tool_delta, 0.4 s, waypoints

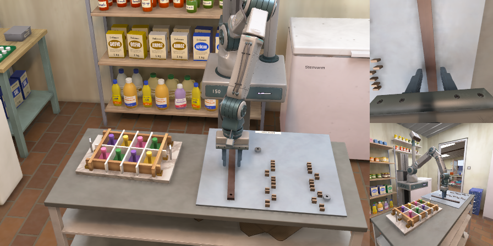R 136 975 1265, 0 100 0, -99 0 11, 39. Base. Camera 1009, -2 54 84, 100 3 0

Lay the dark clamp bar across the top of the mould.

R500499513500500500500 B500500500
